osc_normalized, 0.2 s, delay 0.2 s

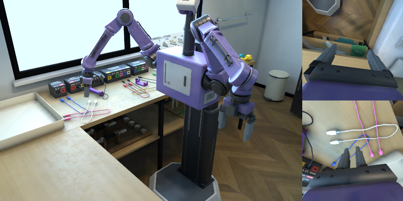R 417 -484 101, 12 -10 -99, 57 82 -1, 21. L 329 486 278, 0 0 -100, 0 100 0, 94. Base. Camera 1080 901 801, -58 -68 -45, -76 65 0

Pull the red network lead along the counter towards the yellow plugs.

[0.067, 0.257, 0.006, 0.012, 0.085, 0.278, 0.56, 0.000, 0.000, 0.000, 0.000, 0.000, 0.000, -1.00, 0.000, 0.000, 0.000]
